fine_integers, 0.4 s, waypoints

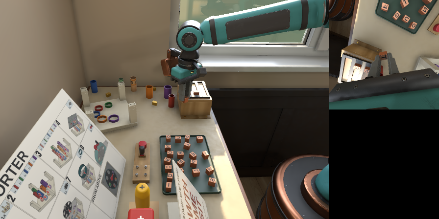R 735 -157 124, 1 1 -100, 80 60 1, 19. Camera 871 588 572, -7 -82 -56, -100 6 3
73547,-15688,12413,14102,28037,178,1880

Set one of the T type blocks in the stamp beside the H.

71044,-25127,12959,21983,22464,33,0
